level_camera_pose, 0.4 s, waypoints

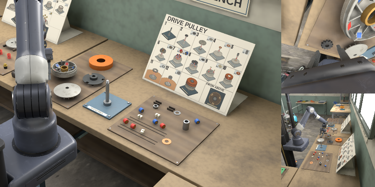R -367 960 1570, 11 90 -42, 97 -1 24, 58. Base. Camera 1000, 3 54 84, 100 -5 0
R408740642511590458597499524058 B500500500

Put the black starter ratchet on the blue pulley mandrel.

R408746642510590458597500524058
